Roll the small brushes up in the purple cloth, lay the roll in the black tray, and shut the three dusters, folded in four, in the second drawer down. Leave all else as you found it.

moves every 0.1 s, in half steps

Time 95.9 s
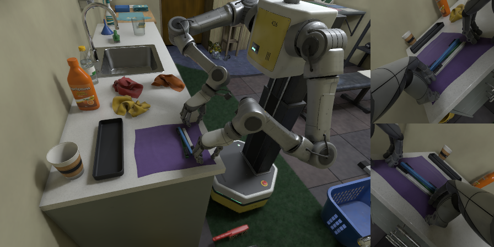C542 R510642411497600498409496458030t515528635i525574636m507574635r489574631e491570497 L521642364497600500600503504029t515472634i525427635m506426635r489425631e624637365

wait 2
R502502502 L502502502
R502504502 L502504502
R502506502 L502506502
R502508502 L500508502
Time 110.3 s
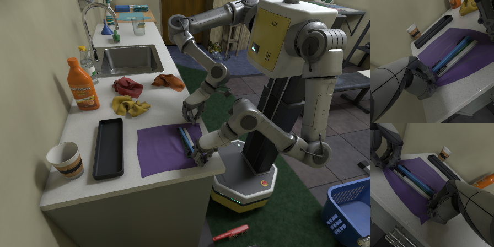C542 R509639411497600499409497458000t518545631i526555636m506555634r489555632e491569498 L519644362498600499599502516000t519451629i524436633m507437632r489434631e620638367

Rt500501500i500502500 Lt501483492i499512496m500503500r500502500
L502506502t501484493
Lt500486494i498512497r500502500
Lt500489495i499510497r500503500
Lt500493498i499508498m500502500
Lt500489496i499510497m500503500
Lt501482491i498514495m499506498
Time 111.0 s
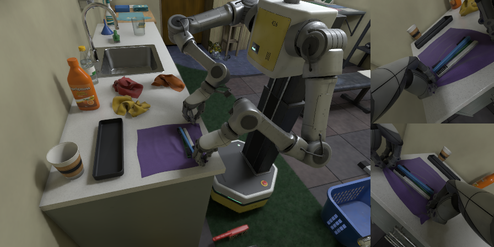C542 R509639411497600499409497458000t518545631i526554636m506555634r489555632e491569498 L519643362498600499599502516000t519451630i524437634m507438634r489439631e621638367

Lt502480490i498515494r500501500
Lt502479490i498516494m500506498
Lt502479490
Lt502479490m500506498r500501500
Lt502479489i498517493r500502500
Lt502478489m499507497
Lt502479489i497518493m500507497
L502508502t502479489
Lt502479489
Lt502478489
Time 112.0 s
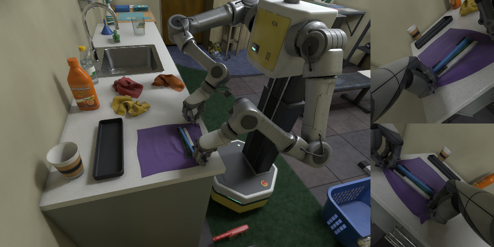C542 R509639411497600499409497458000t518545631i526554636m506555634r489555632e491569498 L519643362498600499599502516000t519449631i525437635m506440634r489441631e620638367

Lt502478489
Rt500499500i502504501m500501500r500501500 Lt502478489
R500502502500504500500t498490501i502511502m500509501r500509500 Lt502478489r500501500
R500502502500508500500t496479501i502521502m500520501r500518501 Lt502478489m500507497
R500502502500510500500t496476501i501524502m500522501r500522500 Lt502478488
R498502502500512500500i499519499m500516500r500513499 Lt502478488i497519493
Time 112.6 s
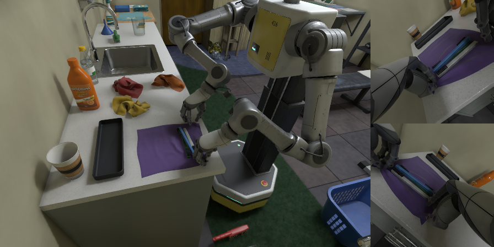C542 R509639411497600500408497462030t515526632i528572638m507573635r489572632e491569497 L519643362498600499599502516000t519449631i525437635m507440634r489442631e620638367

R497502504498514498500t499493501r500509499 Lt502478488
R497502504498514498500i499503498 Lt502478488m499508496
R497502504500514500500t500501501i499500499 Lt502477488r500501500
R498502502500514500500 Lt502477488
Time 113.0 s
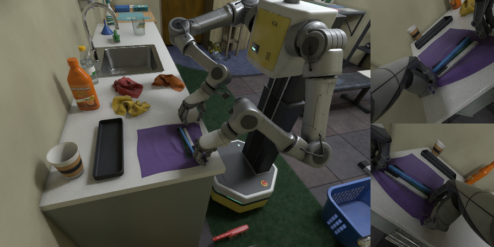C542 R508639412498600499404498471045t514519633i526581636m507580635r489581631e492571496 L519643362498600499599502516000t519450631i525437635m506441634r489443631e620638367

R500502502500514500500 Lt502477488
R500502502500512500500t500501500 Lt502477488
R498500502500510500500 Lt502476488
Ri499500499 Lt502476488
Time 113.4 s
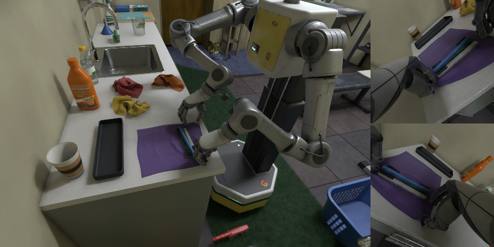C542 R508639412498600499402498480044t514520634i526581636m507580635r489581631e493573494 L519643362498600499599502516000t519450631i525437635m506441634r489443631e620638367

R500502502500502500500 Lt502476487i497519492
Lt502476487
Lt502476487
Lt502476487
Lt502476487
Lt502476487
Lt502476487
Lt502476487
Lt502476487
Lt502476487
Lt502476487
Lt502476487
Lt502476487
Lt502476487
Lt502476487
R502502500 Lt502476487
R502508500 Lt502476487
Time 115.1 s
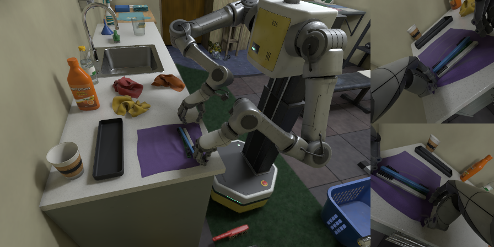C542 R508639412498600499402498481044t514521634i525581635m507580635r489581631e493573494 L519643362498600499599502516000t519449631i525437635m506441634r489443631e620638367

R500514502500502500500e501496496 Lt502476487
R500516502 Lt502476487
R502516500 Lt502476487
R502512500 Lt502476487
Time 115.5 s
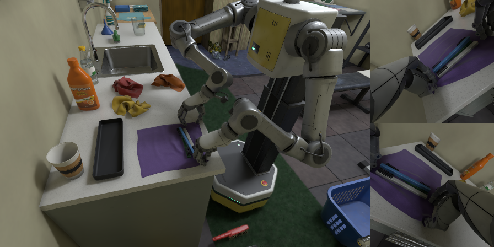C542 R508642412498600500402498482044t514521634i525581635m507580635r489581631e494574494 L519643362498600499599502516000t519449631i525437635m506441634r489443631e620638367

Lt502476487
Lt502476487
Lt502476487
R502502502 Lt502476487
R502504502 Lt502476487
R500506502 Lt502476487
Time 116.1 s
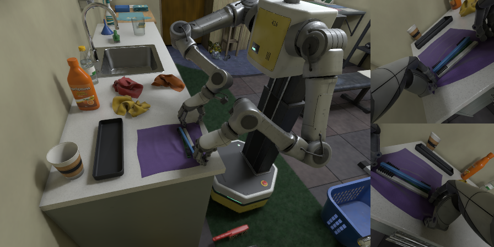C542 R508643412498600499402498482044t514521634i525581635m507580635r489581631e494574494 L519643362498600499599502516000t519449631i525437635m506441634r489443631e620638367

R500508502 Lt502476487
R500510502 Lt502476487
Rt500502500i500499500r500498500 Lt502476487
Rt500507500i500497500m500498500r500494500 Lt502476487
Rt501512498i500494499m500497499 Lt502476487
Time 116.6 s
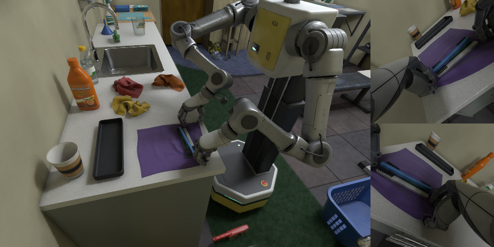C542 R508643412499600499402498482041t514521634i525579635m506579635r489577631e494574494 L519643362498600499599502516000t519449631i525437635m506441634r489443631e620638367

Rt501513498i500494499m500496499 Lt502476487
Rt500508499m500497500r500498500 Lt502476487
R502508502t499500501r500498500 Lt502476487
Rt499497501i500500501r500497500 Lt502476487
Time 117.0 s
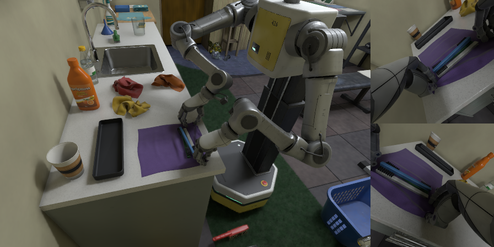C542 R507643412498600499402498482027t516532632i525574634m506575634r489574631e494575494 L519643362498600499599502516000t519449631i525437635m506441634r489443631e620638367

Rt499497501i500500501r500497500 Lt502476487
Rt499496501r500499500 Lt502476487
Rt499496502m500500501r500503500 Lt502476487
Rt499498501m500501501r500501500 Lt502476487
Rt500505499i500496499m500498500r500498500 Lt502476487
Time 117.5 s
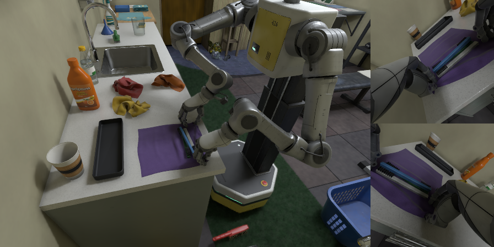C542 R507643412498600499402498482027t515531633i525574635m506575635r489574631e494575494 L519643362498600499599502516000t519449631i525437635m506441634r489443631e620638367

R502508502t500511497i499492498m500496499r500496500 Lt502476487
Rt501511497i499492498 Lt502476487
Rt500510498i499494499m500497500r500498500 Lt502476487
Rt499506499i500496500m500498500r500498500 Lt502476487
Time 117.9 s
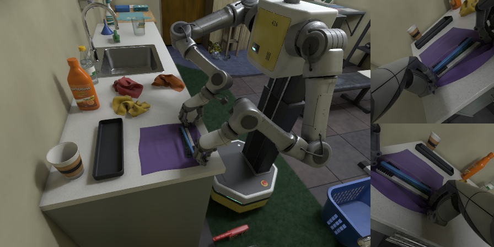C542 R507644411498600499402498482011t517542631i524567633m506571633r489570631e494575494 L519643362498600499599502516000t519450631i525437635m506441634r489443631e620638367

Rt499504499i500496499m500498500r500498500 Lt502476487
R502506502t499501500i500497500m500498501r500497500 Lt502476487
R502508502t498498501i500500501r500497500 Lt502476487
Rt498495502i500501501m500500501 Lt502476487
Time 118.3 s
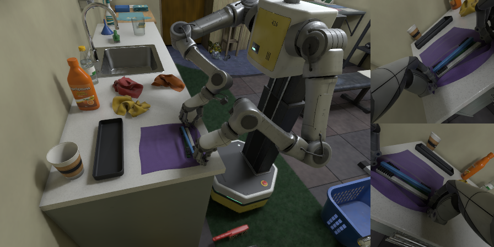C542 R507644411498600499402498482005t518544631i524564634m506568634r489566631e494575494 L519643362498600499599502516000t519449631i525437635m506441634r489443631e620638367

Rt498494502i501502501r500498500 Lt502476487
Rt499497502m500500501r500498500 Lt502476487
Rt499501500i501500500m500499501 Lt502476487
Rt499503499i500498500 Lt502476487
R501508504t500509497i499495499m500497500r500499500 Lt502476487
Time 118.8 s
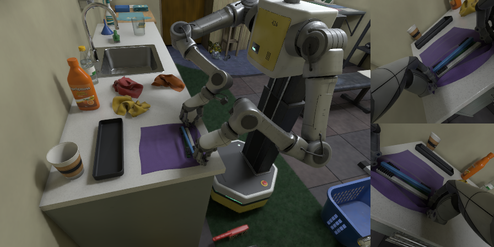C542 R507644411498600499402498482007t517542632i525564634m506566634r489564631e494575494 L519643362498600499599502516000t519449631i525437635m506441634r489443631e620638367

Rt500509498i499495499 Lt502476487
Rt500507498i499495499m500498500r500499500 Lt502476487
R502506502t500507498m500498500r500498500 Lt502476487
Rt500507497i500494498m500497499r500498500 Lt502476487
R502508502t500507497r500498500 Lt502476487
Rt500507497 Lt502476487
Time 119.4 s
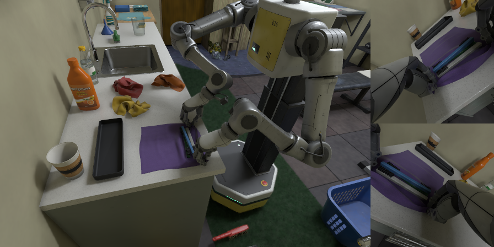C542 R507644412498600499402498482000t518546631i525561634m506563633r489561631e494575494 L519643362498600499599502516000t519449631i525437635m506441634r489443631e620638367

Rt500507498m500498500 Lt502476487
Rt500507498 Lt502476487
Rt500508498 Lt502476487
Rt500508497i499494499m500498500r500499500 Lt502476487
Rt500508497 Lt502476487
Rt500508497i499493498m500497499 Lt502479489i497518493m500507497
R502504502500498498500t500509497i499493498r500499500 L502504502t501482491i498516494m500506497
R502498502501496496500t500509496 L502500500t501485493i498515495m500505498
R499490504503494496500t500510496r500499500 L500492500500498498500t501486494i498514495
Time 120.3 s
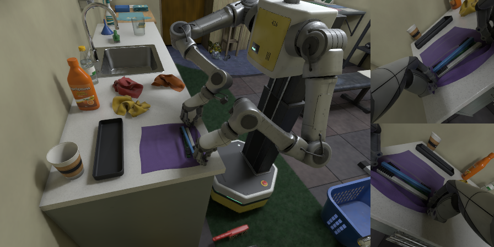C542 R507643411499600499402499481000t518546632i525561635m507562634r489559631e493574494 L519643362498600499599502516000t519450632i526437635m506441634r489443631e620638367

R499482504502492498500t500510496m500497499r500499500 L500484500500498498500t501488494i497513495
R497478504500492498500t500510496 L500478502501500496500t501488495i497512496m500504498r500501500
R495478503501492496500t500510496i499493497 L500478502501500496500t500489495
R491480502501494494500t500510496 L496480499501500494500t500489496i498511496
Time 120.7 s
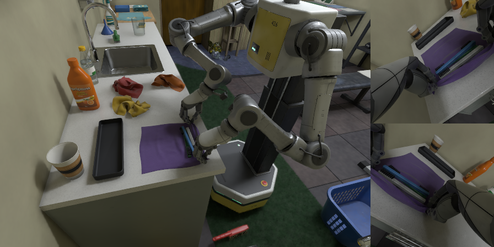C542 R507639412501600501403501475000t518546632i525561635m507562634r489558631e492571496 L519639362500600500599499517000t519451632i525438636m506441634r489444631e617636364

R490482500501494494500t500510496 L493482497501500494500t500489496
R486484499502494492500t500510496 L491482496502500492500t500489496
R484486499502494490500t500510496 L491484496502500490500t500490496
R484486499502496492500t500510496 L488486498502500492500t500490496
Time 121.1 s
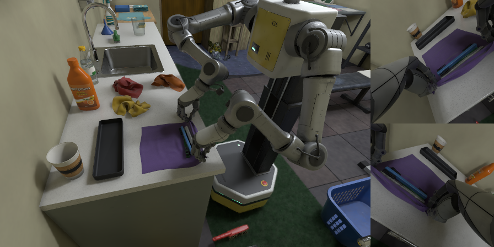C542 R504635411507600502405507471000t518546632i525561634m507562634r489558631e490568499 L517636361506600502598494517000t519450632i525437636m506441635r489444631e611634361

R482488499502496492500t500510496 L486488497500500492500t500490496
R480492500502496492500t500510496e495480505 L486492497502500492500t500490496
R478494498502496492500t500510496 L482494497502500492500t500490496
R478496498503496493500t500510496 L480496496502500492500t500490496
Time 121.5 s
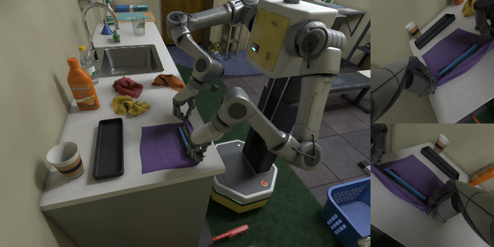C542 R500633410512599504406513468000t518546632i525561634m507562634r489558631e489565500 L514634360512599503598488517000t519450632i525437636m506441635r489444631e604631358

R478498498503496493500t500510496 L480498496500500492500t500490496e466474475
R482500499501498494500t500510496 L482498497501500494500t500490496e475472471
R488500500501498496500t500510496 L488500498501500496500t500490496e483474474
R494500501t500510496 L494500501500500498500t500490496e489484486
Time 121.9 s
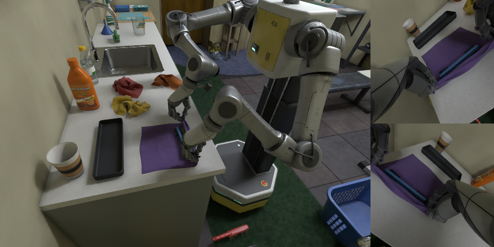C542 R496633409517598506407518467000t518546632i525561634m507562634r489558631e489564501 L510633359517598503597483517000t519450632i525437636m506441635r489444631e600627354

Rt500510496 L500500502t500490496
R501502504500500500500t500510496 Lt500490496
Rt500510496 Lt500490496
Rt500510496 Lt500490496
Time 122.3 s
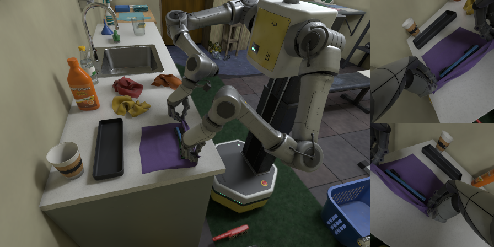C542 R496633409517598506408518466000t518546632i525561634m507562634r489558631e489564501 L510633359517598503597482517000t519450632i525437636m506441635r489444631e599626353

Rt500510496 Lt500490496
Rt500510496 Lt500490496
R498500502500500498500t500510496 L498500500500500498500t500490496
R492500500t500510496 L492500498t500490496
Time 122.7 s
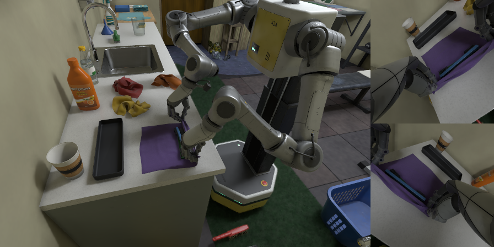C542 R496633409518598507408519466000t518546632i525561634m507562634r489558631e489564501 L509633358518598504597482517000t519450632i525437636m506441635r489444631e599626353

R484500499501500496500t500510496 L486500497499500496500t500490496e478482488
R478502500501500496500t500510496 L480500496499500494500t500490496e475474481
R476502497501500494500t500510496 L478498496501500494500t500490496e474470477
R476502497501500494500t500510496 L478498496501500494500t500490496e474472479
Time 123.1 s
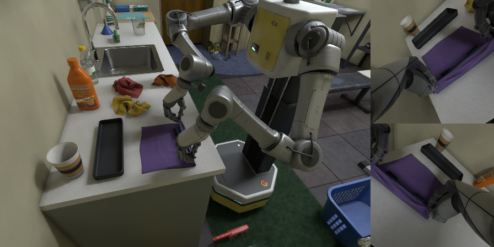C542 R491633408521598507408522467000t518546632i525561634m507562634r489558631e489563501 L505633357522598504596478516000t519450632i525437636m506441635r489444631e595622350

R478502498501500494500t500510496 L481502494501500494500t500490496e472478486
R478502498501500496500t500510496 L481504494499498494500t500490496
R478506500503500496500t500510496 L481506494499498496500t500490496
R478508500503500494500t500510496 L478506496501500496500t500490496
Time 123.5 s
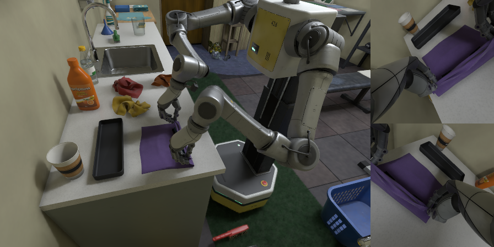C542 R487633407525597509409526467000t518546632i525561634m507562634r489558631e489563500 L501633356526596504595474517000t519450632i525437636m506441635r489444631e590619349

R480510498501500494500t500510496 L480508496501500494500t500490496
R480510498501500496500t500510496 L480510496501500494500t500490496
R480512498501500496500t500510496 L480512496501500496500t500490496
R482514499501500496500t500510496 L482512497501500496500t500490496
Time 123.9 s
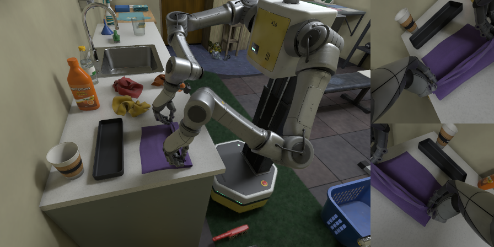C542 R482635406528595510410530468000t518546632i525561634m507561634r489558631e490565499 L497635355530595506594470516000t519450632i525437636m506441635r489444631e585617349

R484516499501500496500t500510496 L484516497499500496500t500490496
R485518501501500496500t500510496 L486518497t500490496
R485518501t500510496 L487518495500500498500t500490496
R486518499502500498500t500510496 L488518498500500498500t500490496
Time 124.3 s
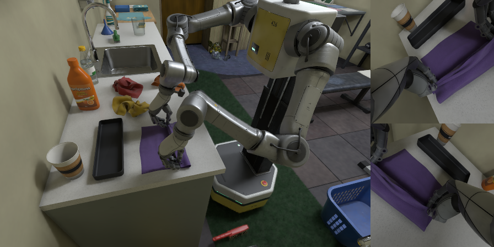C542 R479639405531594511411533468000t518546632i525561634m507561634r489558631e491567498 L493639354532594506593467516000t519451632i525437636m506441635r489444631e582617350

R490516500t500509497 L490516498500500498500t500490496
R494514501500500498500t500509497 L494512497498500498500t500490496
Rt500509497 L498508500t500490495
Rt500510497m500498500r500499500 L500504500t500490495
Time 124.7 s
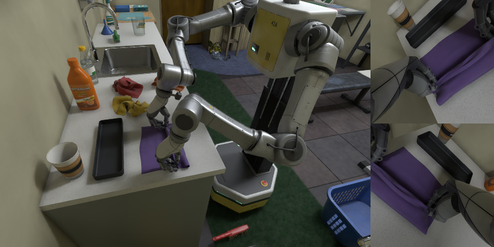C542 R477641405533594512412535468000t518547632i525561634m507561634r489558631e491568496 L492641354534594506592466516000t519451632i525437636m506441635r489444631e580616351

Rt500510496 Lt500490496
Rt500510496i498492497 Lt500489496
Rt500510496i498491497m499497499 Lt500489496
Rt500510496 Lt500489496
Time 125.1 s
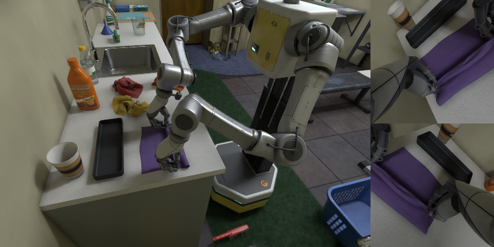C542 R477641405533594512412535468000t518547632i525561635m507560634r489557631e491568496 L491641354534594506593466516000t518451632i525438635m506441635r489444631e580616351

Rt500510496 Lt500490496
Rt500510496r500499500 Lt500490496
Rt500510496 Lt500490496
Rt500510496 Lt500490496
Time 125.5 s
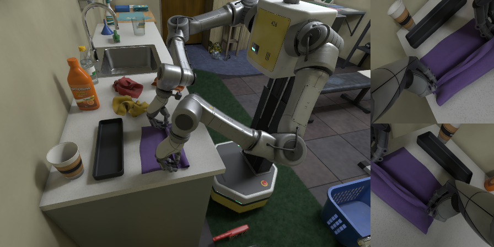C542 R477641405533594511412535468000t518547632i525561635m506560634r489557631e491568496 L491641354534594506593466516000t518451632i525438635m506441635r489444631e580616351

Rt500510496 Lt500490496
Rt500510496 Lt500490496
Rt500510496 Lt500490496
Rt500510496 Lt500490496
Rt500510496 Lt500490496
Rt500510496 Lt500490496
Rt500510496 Lt500490496
Rt500510496 Lt500490496
Rt500510496 Lt500490496
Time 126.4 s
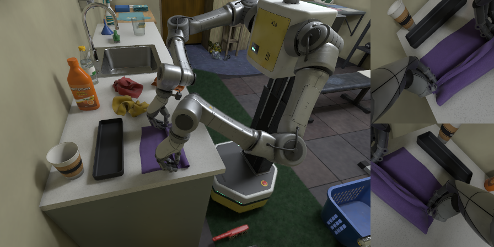C542 R477641405533594511412535468000t518547632i525561635m506560634r489556631e491568496 L491641354534594506593466516000t518451632i525438635m506441635r489444631e580616351

Rt500510496 Lt500490496
Rt500510496 Lt500490496
Rt500510496 Lt500490496
Rt500510496 Lt500490496
Rt500510496 Lt500490496
Rt500510496 Lt500490496
Rt500510496 Lt500490496
Rt500510496 Lt500490496
Rt500510496 Lt500490496
Rt500510496 Lt500490496
Rt500510496 Lt500490496
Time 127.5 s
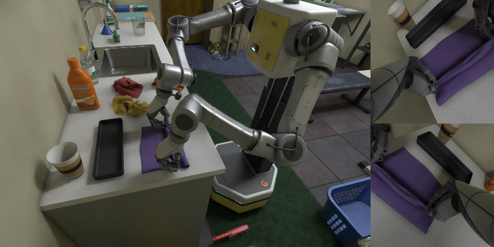C542 R477641405533594511412535468000t518547632i525561635m506560634r489556631e491568496 L491641354534594506593466516000t518451632i525438635m506441635r489444631e580616351

Rt500510496 Lt500490496
Rt500510496 Lt500490496
Rt500510496 Lt500490496
Rt500510496 Lt500490496
Rt500510496 Lt500490496
Rt500510496 Lt500490496
Rt500510496 Lt500490496
R499504504t500510496 L502504500t500490496
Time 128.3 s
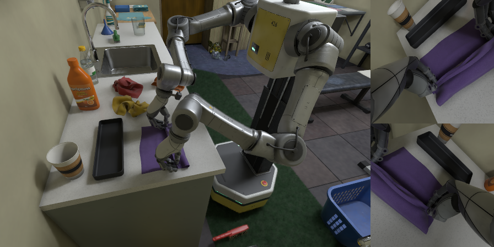C542 R477641405533594511412535468000t518547632i525561635m506560634r489556631e491568496 L491641354534594506593466516000t518451632i525438635m506441635r489444631e580616351

R497506504t500510496 L500506500500500500500t500490496
R497506504t500510496 L498506500t500490496
R497506504t500510496 L498506502t500490496
R498508502502502502500t500510496e503496493 L498508502t500490496
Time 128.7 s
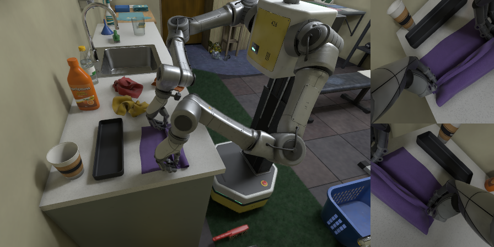C542 R477642404533594511412535468000t518547632i525561635m506560634r489556631e492568496 L491641354534594506592466516000t518451632i525438635m506441635r489444631e580616351

R498508502t500510496e503494493 L498508502t500490496
Rt500510496 L500506500t500490496
R499504504t500510496 Lt500490496
Rt500510496 Lt500490496
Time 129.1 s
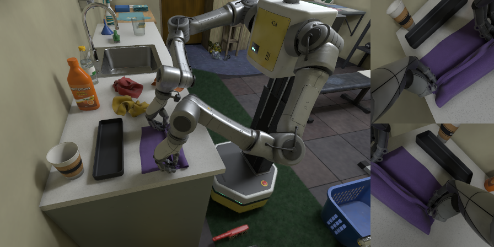C542 R476642404532594512411534469000t518547632i525561635m506560634r489556631e492568495 L490642354534594506593466516000t518451632i525438635m506441635r489444631e579616351

Rt500510496 Lt500490496
R502500502t500510496 L502500502t500490496
Rt500510496 Lt500490496
Rt500510496 Lt500490496
Rt500510496 Lt500490496
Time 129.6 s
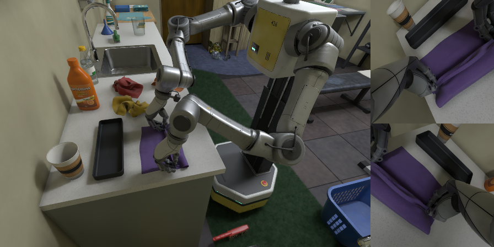C542 R476642404532594512411534469000t518547632i525561635m506560634r489556631e492568494 L490642354534594506593466516000t518451632i525438635m506441635r489444631e579616351

Rt500510496 Lt500490496
R502500502t500510496 L502500502t500490496
Rt500510496 Lt500490496
Rt500510496 Lt500490496
